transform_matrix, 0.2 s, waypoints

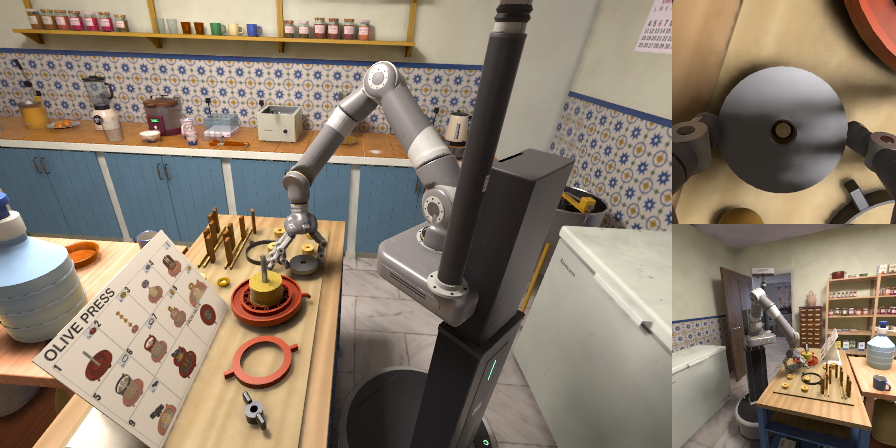R 455 197 57, -24 12 -96, 41 91 1, 90, tips 0 -59 176, 30 115 165, 0 55 178, -30 115 165. Base. Camera -355 738 758, 66 -56 -49, -63 -77 3
matrix: -0.877 0.414 -0.244 0.455 0.396 0.910 0.123 0.197 0.273 0.011 -0.962 0.057; gripper: 0.090; thumb: 0.000 -0.059 0.176; index: 0.030 0.115 0.165; middle: 0.000 0.055 0.178; ring: -0.030 0.115 0.165
base: 0.000 0.000 0.000

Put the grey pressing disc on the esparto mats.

matrix: -0.877 0.414 -0.243 0.455 0.395 0.910 0.124 0.197 0.273 0.013 -0.962 0.071; gripper: 0.075; thumb: 0.000 -0.043 0.175; index: 0.030 0.107 0.170; middle: 0.000 0.030 0.175; ring: -0.030 0.108 0.170
